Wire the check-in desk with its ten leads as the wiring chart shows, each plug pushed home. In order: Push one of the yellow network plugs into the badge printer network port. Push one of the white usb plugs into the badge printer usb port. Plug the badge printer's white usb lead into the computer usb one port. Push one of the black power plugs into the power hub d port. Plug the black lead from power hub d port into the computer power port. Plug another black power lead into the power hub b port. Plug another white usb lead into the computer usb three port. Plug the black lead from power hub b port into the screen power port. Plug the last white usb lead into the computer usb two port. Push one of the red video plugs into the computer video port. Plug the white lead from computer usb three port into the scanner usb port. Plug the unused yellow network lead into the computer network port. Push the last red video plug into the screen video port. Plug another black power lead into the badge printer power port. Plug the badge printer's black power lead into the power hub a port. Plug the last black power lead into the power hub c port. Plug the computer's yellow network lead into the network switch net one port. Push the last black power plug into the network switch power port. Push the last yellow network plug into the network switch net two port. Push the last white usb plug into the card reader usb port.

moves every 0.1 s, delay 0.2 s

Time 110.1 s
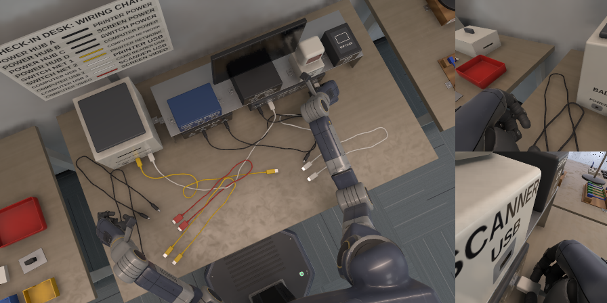C579 R582805368484591537588497547004t516534607i518561608m507545563r490543556l478542551e597771265 L417780253510588546598500479013t517473607i517433608m507457574r490460566l478461559e484785184

hold
hold
hold
hold
R492496504
hold
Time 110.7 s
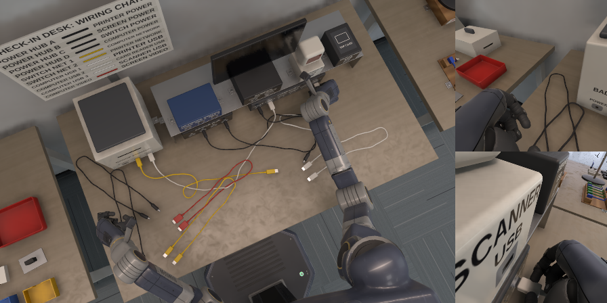C579 R582804368484591537588497547003t515535606i518561608m507545563r490543556l478542551e597771265 L417780253510588546598500479013t517473607i517433608m507457574r490460566l478461559e484785184

R492496505
R492496506
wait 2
R494500503
R495504500
R494504502
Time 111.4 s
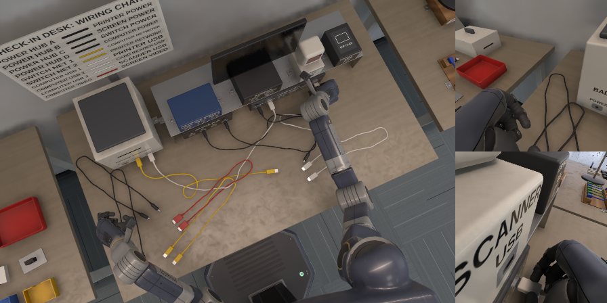C579 R582805368483591538588497547004t515535606i518561608m507545563r490543556l478542551e597771265 L417780253510588546598500479013t517473607i517433608m507457574r490460566l478461559e484785184

R493504505
hold
hold
hold
R494495501e503497503
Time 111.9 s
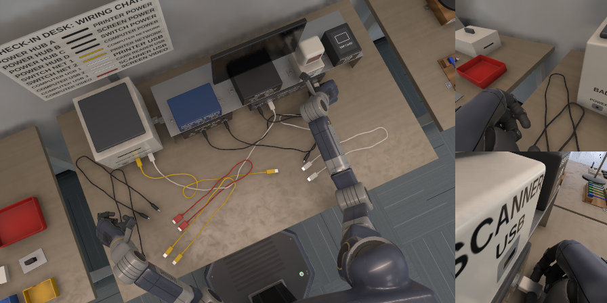C579 R582806369483591538588497547004t516534606i518561608m507545563r490543556l478542551e597771265 L417780253510588546598500479013t517473607i517433608m507457574r490460566l478461559e484785184

R495490499
R494490502
R493491504
hold
R493493504
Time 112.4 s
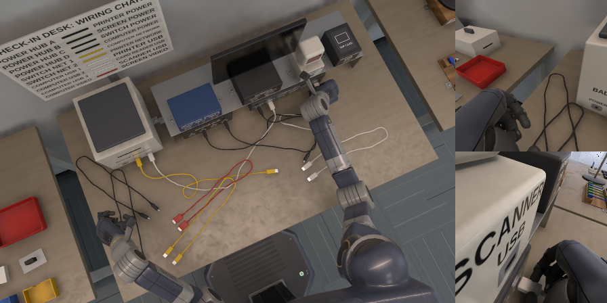C579 R582805369484592537588497547004t516534607i518561608m507545563r490543556l478542551e598770265 L417780253510588546598500479013t517473607i517433608m507457574r490460566l478461559e484785184

R493493504
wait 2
R492492505
hold
R492492506
R491492506
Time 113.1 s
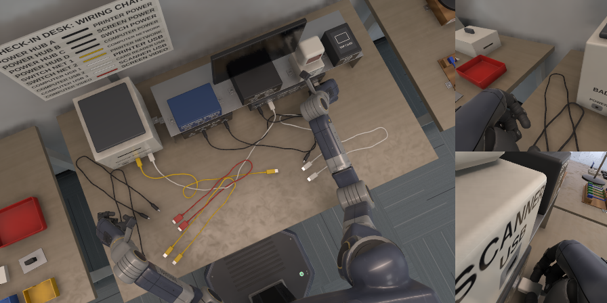C579 R582805369484592537588497547004t515534607i518561609m507545563r490543556l478542551e598770266 L417780253510588546598500479013t517473607i517433608m507457574r490460566l478461559e484785184

hold
hold
R496496501
R501499497
R502499494
R502498492
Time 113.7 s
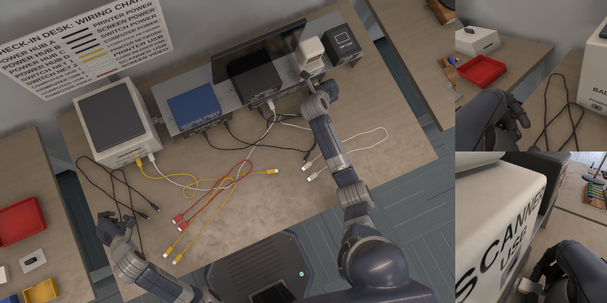C579 R582805369483591538588497547004t515534607i518561609m507545563r490543556l478542551e598771265 L417780253510588546598500479013t517473607i517433608m507457574r490460566l478461559e484785184

R502498491
R503497490
hold
R502497492
hold
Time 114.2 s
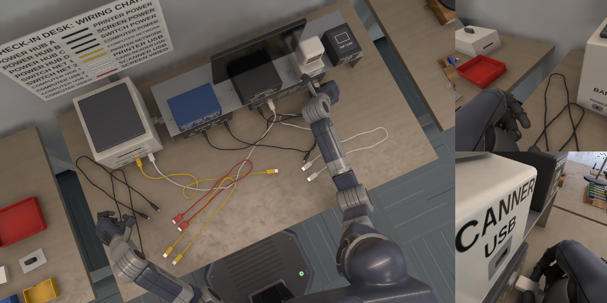C579 R582805367483591538587497548003t520535607i518561609m507545563r490543556l478542551e598772262 L416781253510588546598500479013t517473607i517433608m507457574r490460566l478461559e484785184

hold
Rt499525480
hold
R503497494501502501500
R503497496503506502500
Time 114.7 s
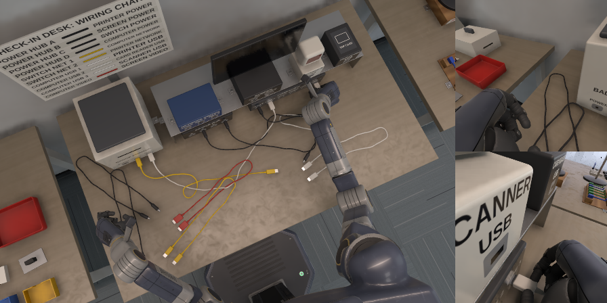C579 R582805367483591538587497548003t521535607i518561609m507545563r490543556l478542551e598772262 L417781253510588546598500479013t517473607i517433608m507457574r490460566l478461559e484785184

R502498498505510503500
R501498500505508503500
R501498502
R500498503t503526479i507471478
R499498504
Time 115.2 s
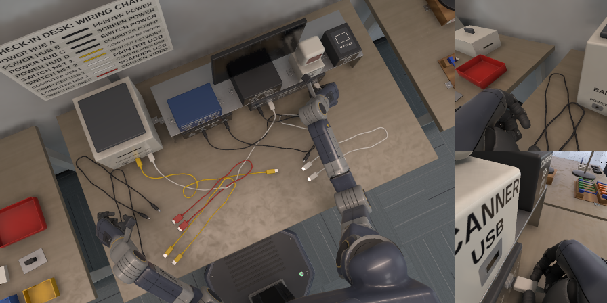C579 R583805368484588544592497539003t518535607i518562609m507545563r490543556l478542551e597772262 L417781253510588546598500479013t517473607i517433608m507457574r490460566l478461559e484785184

R499497503
hold
hold
R498497503
R496497504
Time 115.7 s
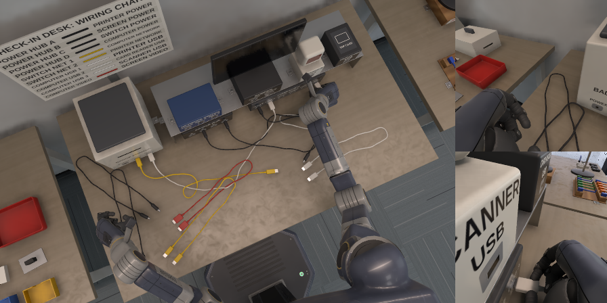C579 R583805368484588544592498538003t516536606i518562609m507545563r490543556l478542551e596772263 L417781253510588546598500479013t517473607i517433608m507457574r490460566l478461559e484785184

R495496506
R495496507
R495496506
Rt506525482
hold
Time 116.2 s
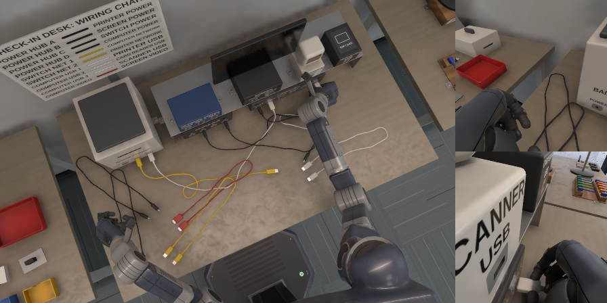C579 R582805369484588544593498537002t515536605i518562609m507545563r490543556l478542551e596771264 L417780253510588546598500479013t517473607i517433608m507457574r490460566l478461559e484785184

hold
R494496505
hold
R493496505501499499500
hold
hold
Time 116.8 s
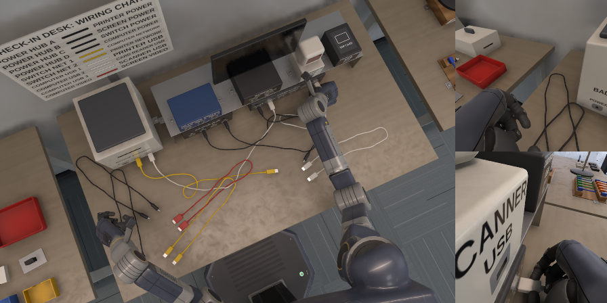C579 R582805369484588544593498537002t513537605i518563609m507545563r490543556l478542551e596771265 L417780253510588546598500479013t517473607i517433608m507457574r490460566l478461559e484785184

R493496502
R493496499
R493496501
R492496504
hold
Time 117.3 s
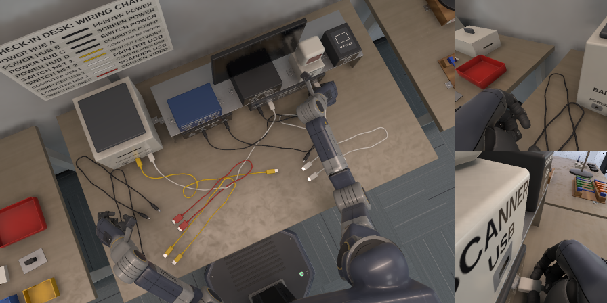C579 R582805369485588544593497537002t514537605i517563610m507545563r490543556l478542551e595771264 L417781253510588546598500479013t517473607i517433608m507457574r490460566l478461559e484785184

R492496504501498500500
R492496504
hold
hold
R492496502
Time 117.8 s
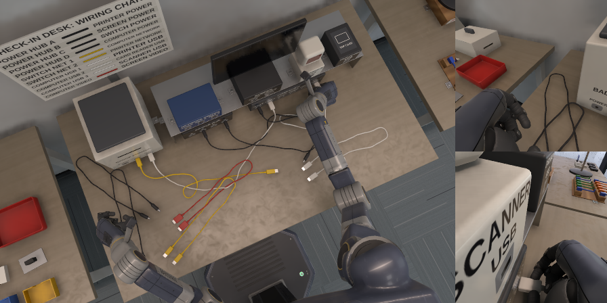C579 R582805369485589544593498536002t513537605i517563610m507545563r490543556l478542551e595771265 L417780253510588546598500479013t517473607i517433608m507457574r490460566l478461559e484785184

R492496500
R491496502e502497504
R490496505
R490496506
hold
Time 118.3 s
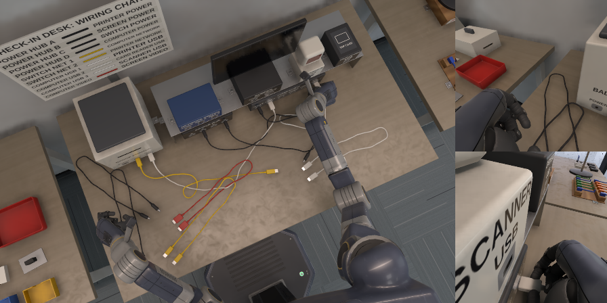C579 R581805369485589544593498536001t514538605i517564610m507545563r490543556l478542551e596771266 L417780253510588546598500479013t517473607i517433608m507457574r490460566l478461559e484785184

hold
R498496499
R505496494t508523484i507471479
R506497494t507518488i506474483m500499503r500499502l500499501
R505497495t503504496i502489493m500499506r500499504l501498505
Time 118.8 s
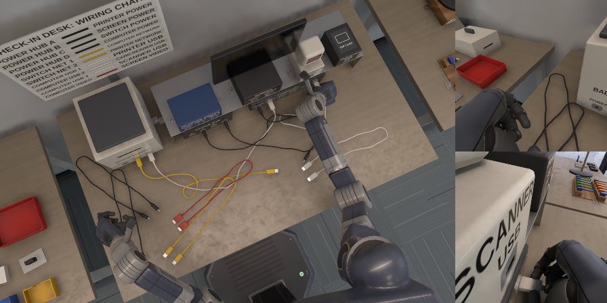C579 R581805369484588544593498537002t514537605i517563610m507545563r490543556l478542551e596772264 L417781253510588546598500479013t517473607i517433608m507457574r490460566l478461559e484785184

Rt502494500i500501498m500498508r500498508l501497506
R503497497t501493500i500503498m499499508r500499505l501498506
Ri500504499m499500506r500500503
Rt501496501m500500502r500500502
Rt500499500m500501501r500500502l500500502
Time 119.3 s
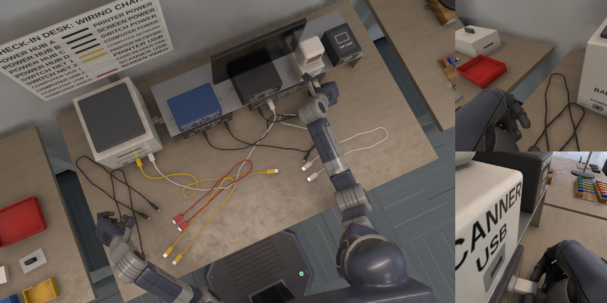C579 R583804368484588545592497538008t517530606i518564608m506543572r490540563l479539558e597772263 L417780253510588546598500479013t517473607i517433608m507457574r490460566l478461559e484785184

Rt500501500r500500502
Ri500499500r500500502
R500498499
R501493496
R504488491500499500500t500499500i500501500
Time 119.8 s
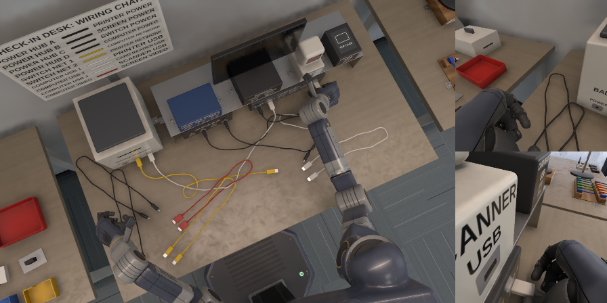C579 R583804368484588544592497538010t518529606i518565607m506544574r490540566l478539560e597772263 L417781253510588546598500479013t517473607i517433608m507457574r490460566l478461559e484785184

R511483475500495500500
R515481460500489500500
R511486459500478501500e505517450
R504492466499468501500e503513454
R499496472500464500500e499509463
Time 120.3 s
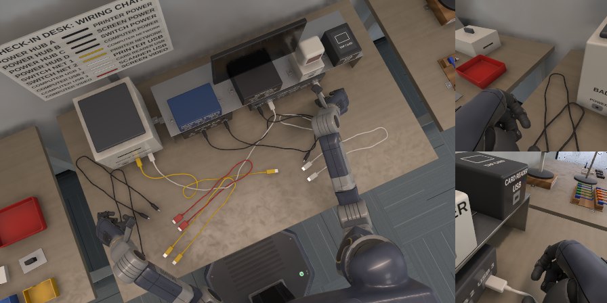C579 R588797353476588540584498555012t517528606i518566608m506544574r490540566l478539560e600779246 L417780253510588546598500479013t517473607i517433608m507457574r490460566l478461559e484785184

R496498475500463500500
R495498477500463500500
R493499478500463501500
R493500479500462501500
R493500479499462500500e526490506
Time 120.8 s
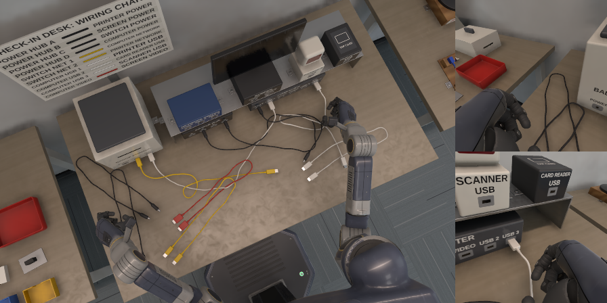C579 R585795339455588515529498596012t517528606i518566608m506544574r490540566l478539560e601781233 L417781253510588546598500479013t517473607i517433608m507457574r490460566l478461559e484785184

R492501478499463500500e528487510
R492502478499463500500
R492502477499463500500
R490503476499463500500
R489506473499463500500
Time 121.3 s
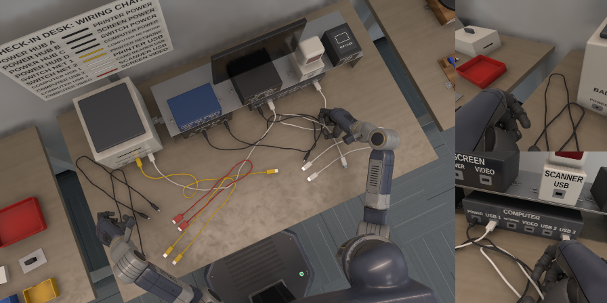C579 R580796326456588482460498592012t517528606i518566608m506544574r490540566l478539560e614775238 L417781253510588546598500479013t517473607i517433608m507457574r490460566l478461559e484784184

R489508471499465499500
R491507475499475499500
R493506480500486500500e502499500
R496504488500494500500
hold
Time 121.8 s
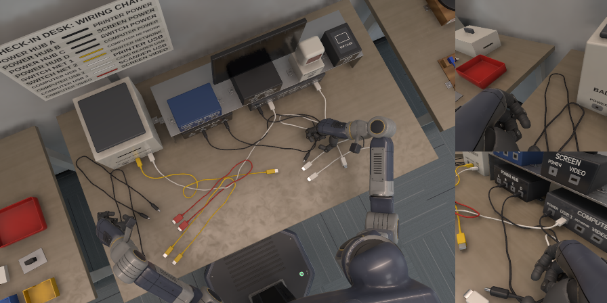C579 R576800312472588462419499559012t517528606i518566608m506544574r490540566l478539560e618771243 L417781253510588546598500479013t517473607i517433608m507457574r490460566l478461559e484785184

hold
hold
R495502493500501500500
R491506486500502500500
R490511485500503500500
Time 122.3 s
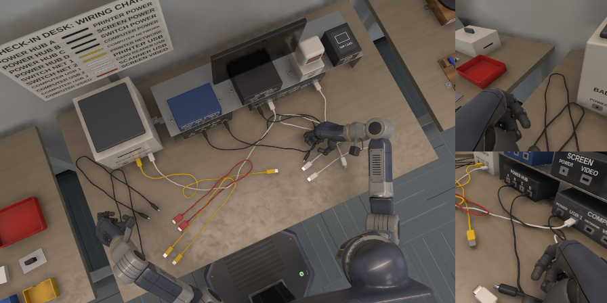C579 R575801310473588462419500558012t517528606i518566608m506544574r490540566l478539560e617772242 L417781253510588546598500479013t517473607i517433608m507457574r490460566l478461559e484785184

R492515488
R496513494500501500500
R499509498
R502505498
R504502496
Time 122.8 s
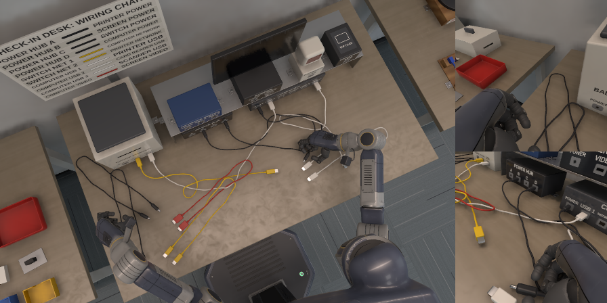C579 R571808305471588463421500561012t517528606i518566608m506544574r490540566l478539560e611776235 L417781253510588546598500479013t517473607i517433608m507457574r490460566l478461559e484785184

R504501495
R504500496
R504501496
R504501496
hold
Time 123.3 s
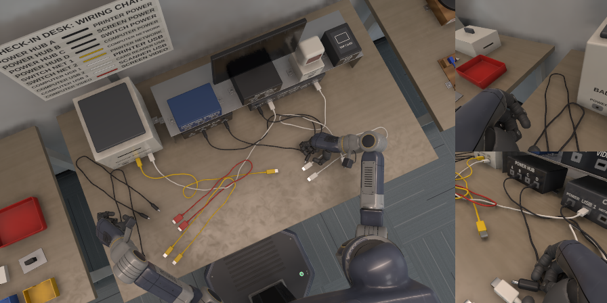C579 R574809304471588463421500561012t518528606i518566608m506544574r490540566l478539560e611777234 L417781253510588546598500479013t517473607i517433608m507457574r490460566l478461559e484785184

R501500499
Rt500504500i500496500
Rt500505500i500495500
Ri500495500
Ri499500500
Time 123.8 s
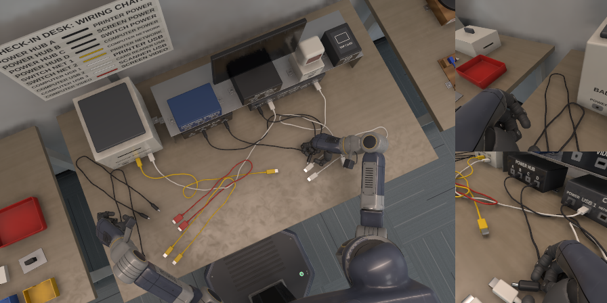C579 R574809303471588463421500561007t518531606i518563608m506544574r490540566l478539560e611777233 L417781253510588546598500479013t517473607i517433608m507457574r490460566l478461559e484785184

Ri500501500
Rt500502500
Rt500503500
hold
Rt500503500
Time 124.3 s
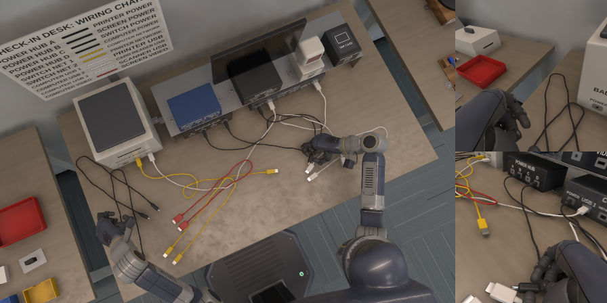C579 R574809303471588463421500561004t518534606i518563608m506544574r490540566l478539560e611777233 L417781253510588546598500479013t517473607i517433608m507457574r490460566l478461559e484785184

hold
hold
Rt499498500
Rt501507495i502490495m500500499r500500499l501501498
Rt502517488i504480488m500500497r500500497l501500497
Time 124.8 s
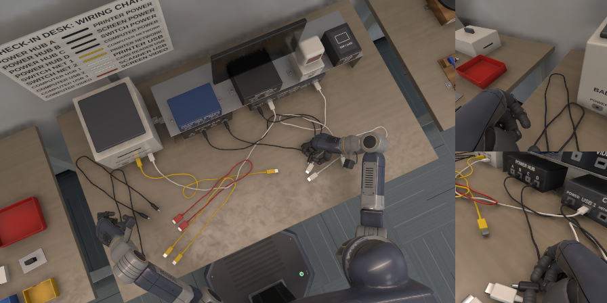C579 R574809303471588463421500561002t518536606i518563608m506544574r490540566l478539560e611777233 L417781253510588546598500479013t517473607i517433608m507457574r490460566l478461559e484785184

Rt503524482i505476483m500500497l501500497
Rm500500497r500500497l501500497
Rt503524482i505476483m500500497r500500497
Rt503525482m500500497l500500498
Rt503525481i505475482m500500497r500500497l500500498
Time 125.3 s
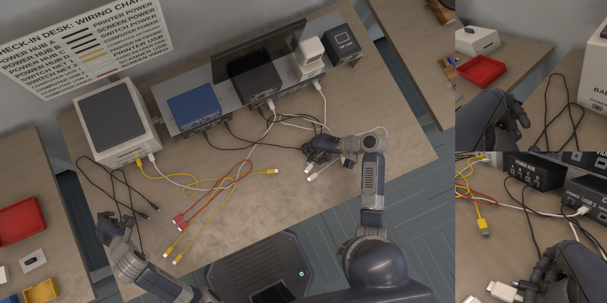C579 R574809303471588463421500561000t519538606i519561607m506544570r490540562l479539556e611777233 L417781253510588546598500479013t517473607i517433608m507457574r490460566l478461559e484785184

Rm500500497l500500498
R500499499
R500494499t503526480i506474481m500500497r500501497l500501498
R499488498500502500500
R494481497500510500500
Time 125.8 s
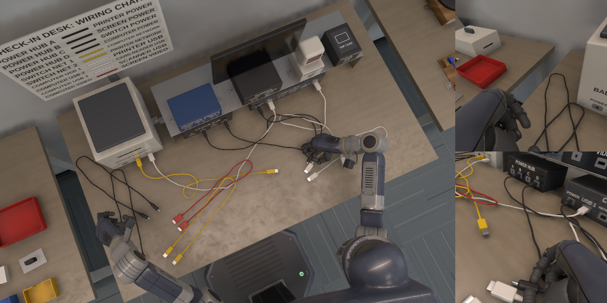C579 R574808303471588463421500561000t519538606i518561608m506544565r490540559l479540553e611777233 L417781253510588546598500479013t517473607i517433608m507457574r490460566l478461559e484785184

R487477497500520500500m500501498r500501499l500501499e469514483
R481482496500527500500e442520478
R477490495500530500500e424517475
R474495494500530500500r499501499l500501500e419507472
R471498493500528500500e427497469
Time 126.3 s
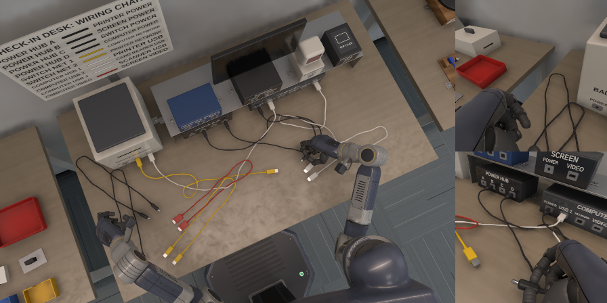C579 R566799302459588477450500587000t519538607i518561608m506545563r490542556l478541551e587784224 L417781253510588546598500479013t517473607i517433608m507457574r490460566l478461559e484785184

R468499491499518499500e448492471
R464498492500508499500e468491478
R461498493
R462499493500500500500
R471499495
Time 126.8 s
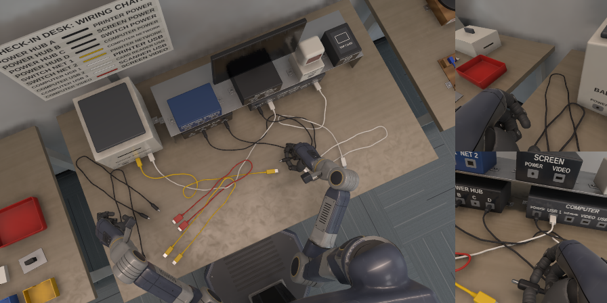C579 R547798299454588489477500597000t519538607i518561608m506545562r489542556l478542551e561781210 L416781253510588546598500479013t517473607i517433608m507457574r490460566l478461559e484785184

R481499496
R491499497
hold
hold
hold
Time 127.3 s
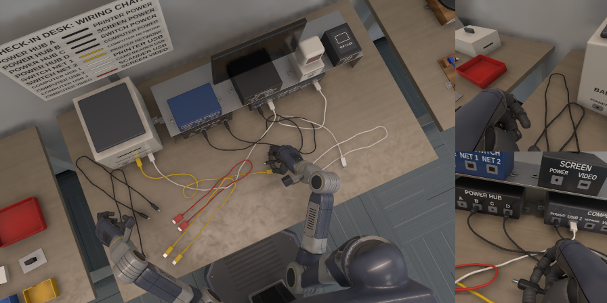C579 R537798297454588489477500597000t519538607i518561608m506545562r489542556l478542551e559779206 L416781253510588546598500479013t517473607i517433608m507457574r490460566l478461559e484785184

R500496505
R498491512
R497486517
R497483520
R496483520
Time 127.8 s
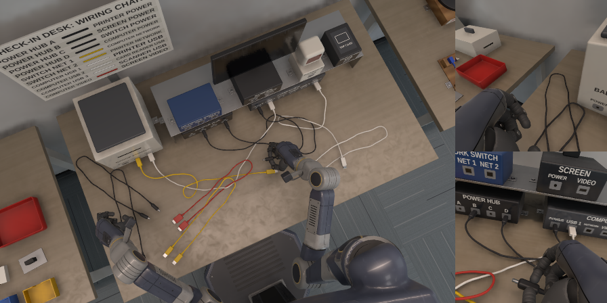C579 R536794302455588489477500597000t520538607i518561608m506545562r489542556l478542551e569783213 L416781253510588546598500479013t517473607i517433608m507457574r490460566l478461559e484785184

R496484520500505500500
R495483521500515501500
R495483519500524501500
R496486514501530500500
R497490510501534500500
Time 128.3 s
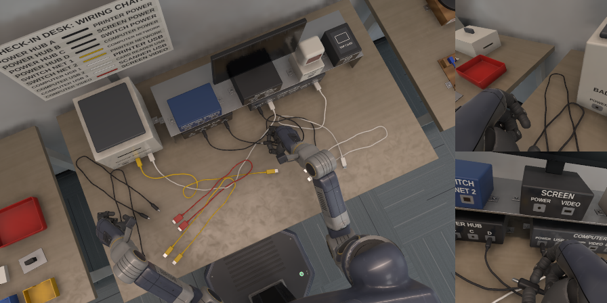C579 R534786314453588498497501600000t520538607i518561608m506545562r489542556l478542551e593783232 L417781253510588546598500479013t517473607i517433608m507457574r490460566l478461559e484785184

R498492508500535500500
R499493508500535500500
R498493509501535500500
R497493510501534500500e486485549
R496494511500534500500e478482549
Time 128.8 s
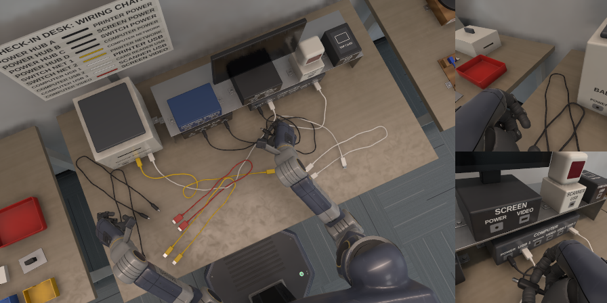C579 R533781321462589527559500581000t520538607i518561608m506545562r489542556l478542551e590780248 L417781253510588546598500479013t517473607i517433608m507457574r490460566l478461559e484785184

R495494515500532500500e471480544
R490495522500526500500e469479537
R489497525500518501500e473481529
R491500521500509501500e484487517
R495501513
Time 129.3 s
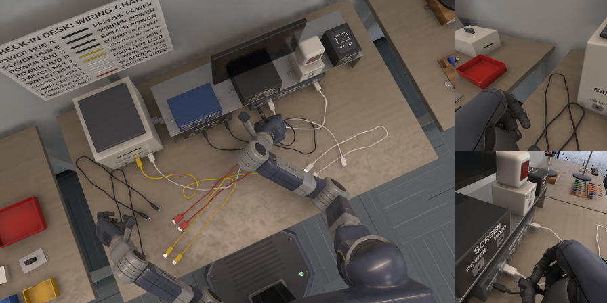C579 R529779332481588543592500540000t520538607i518561608m506545562r489542556l478542551e576770270 L416781253510588546598500479013t517473607i517433608m507457574r490460566l478461559e484785184

R498500505
hold
hold
hold
R498499503500497499500
R495498507500495499500
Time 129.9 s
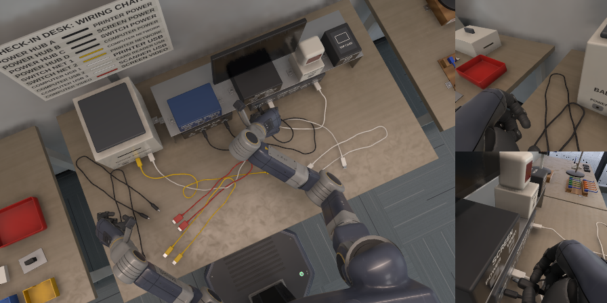C579 R527779336482588543592500538000t520538607i518561608m506545562r489542556l478542551e574768272 L416781253510588546598500479013t517473607i517433608m507457574r490460566l478461559e484785184

R495498509500495500500
R496499508500496500500
R497499506
R498499504
R498499504
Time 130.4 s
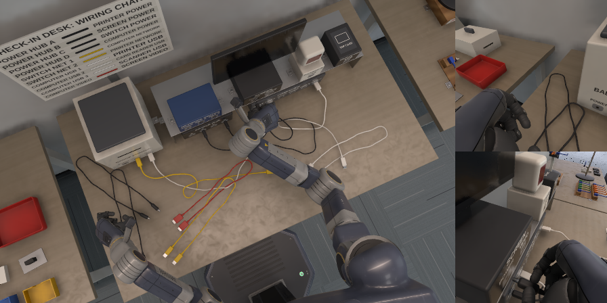C579 R525779340480589542589500545000t520538607i518561608m506545562r489542556l478542551e574766274 L416781253510588546598500479013t517473607i517433608m507457574r490460566l478461559e484785184

R498499505
hold
R499499502
R499499502
hold
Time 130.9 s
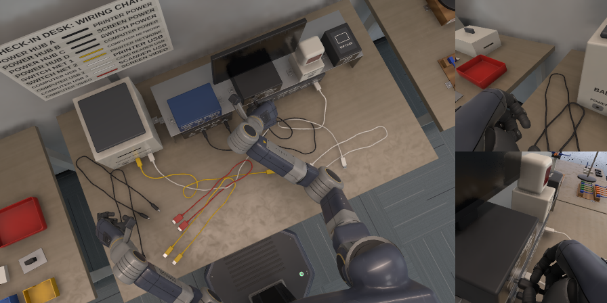C579 R524779341480589542589500545000t520538607i518561608m506545562r489542556l478542551e573765275 L417781253510588546598500479013t517473607i517433608m507457574r490460566l478461559e484785184

hold
R499498503
R498498504
R497498505
R496499505
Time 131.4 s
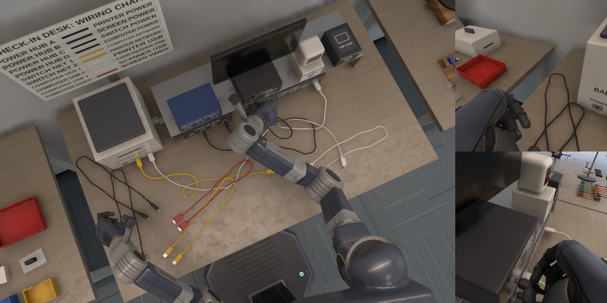C579 R524779342480589542589500545000t519539607i518561608m506545562r489542556l478542551e573765275 L417781253510588546598500479013t517473607i517433608m507457574r490460566l478461559e484785184

R497499505
hold
hold
hold
R497499503
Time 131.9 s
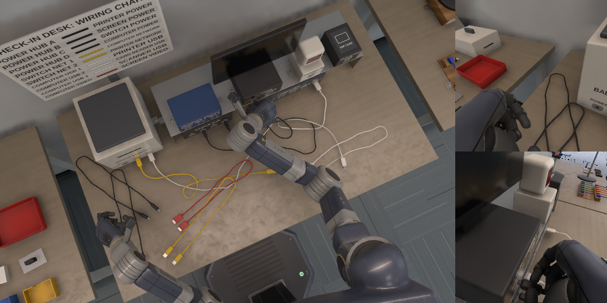C579 R523779342480589542590500544000t517539606i518561608m506545562r489542556l478542551e572765276 L417780253510588546598500479013t517473607i517433608m507457574r490460566l478461559e484785184

R496499504
R495499505
R495499506
R496499505501499500500
hold
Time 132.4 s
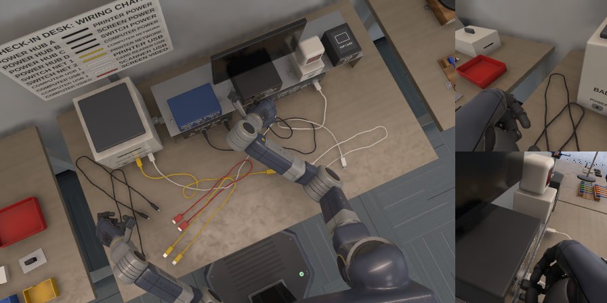C579 R523779343480589542590500544000t517539606i518561609m506545562r489542556l478542551e572764276 L417780253510588546598500479013t517473607i517433608m507457574r490460566l478461559e484785184

hold
hold
R496499504
hold
R496499505
R496499504
